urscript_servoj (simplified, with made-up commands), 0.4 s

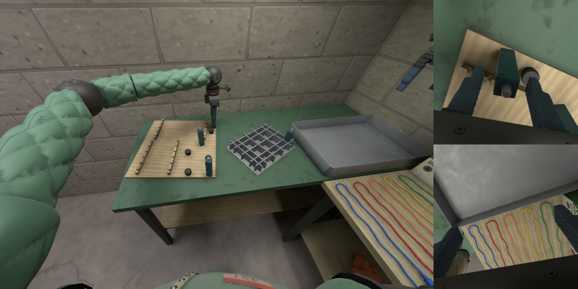R joints -3 108 9 97 109 -93 9, 624 -714 350, 0 0 -100, 0 -100 0, 110. L joints 90 22 -93 84 90 -87 -19, 864 -9 105, 0 1 -100, -99 -17 0, 50. Torso joints 598. Base. Head -2 43. Camera 145 -8 561, 72 -2 -69, -3 -100 0
right: servoj([-0.0514, 1.8934, 0.1606, 1.6857, 1.8997, -1.6278, 0.1598])
right: rq_move(0)
left: servoj([1.5664, 0.3922, -1.6145, 1.4664, 1.5625, -1.5221, -0.3290])
left: rq_move(138)
set_torso([0.598])
set_base([0.000, 0.000, 0.0000])
set_head([-0.0305, 0.7589])

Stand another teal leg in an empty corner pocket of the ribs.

right: servoj([-0.0504, 1.8928, 0.1600, 1.6862, 1.8991, -1.6281, 0.1599])
left: servoj([1.5598, 0.3923, -1.6161, 1.4667, 1.5560, -1.5172, -0.3281])
